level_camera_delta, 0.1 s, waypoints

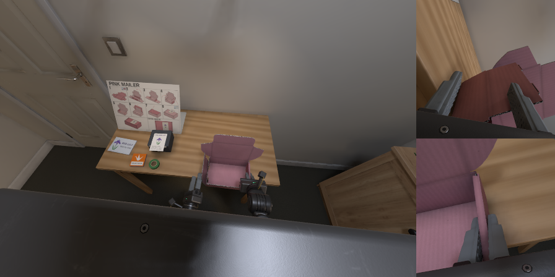R 209 731 249, 8 66 75, 99 0 -11, 9. L -56 706 230, 17 -1 99, 47 -88 -9, 63. Base. Head 6 57. Camera 1556, 0 84 55, 100 0 0

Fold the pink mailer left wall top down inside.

R501503500500500500491 L524494501497497492501 B500500500 E499500
